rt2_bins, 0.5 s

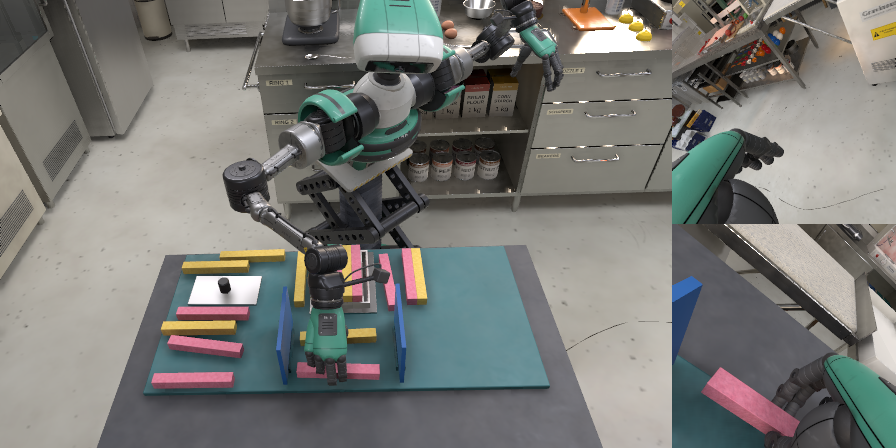R 551 -608 53, 0 0 -100, 73 -68 0, 18, tips 15 31 124, 24 64 126, 6 64 125, -10 40 66, -21 39 59. L 337 312 249, 0 0 -100, -100 0 0, 96, tips 15 12 123, 21 -106 124, 4 -106 125, -13 -107 122, -28 -104 102. Base. Camera 1005 -956 933, -58 47 -66, 66 75 -5

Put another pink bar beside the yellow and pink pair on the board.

0 125 163 206 127 129 167 254 128 130 127 128 126 127 128 125 127 128 128 125 129 128 126 128 128 128 128 128 128 0 128 128 128 128 128 128 128 128 128 128 128 128 128 128 128 128 128 128
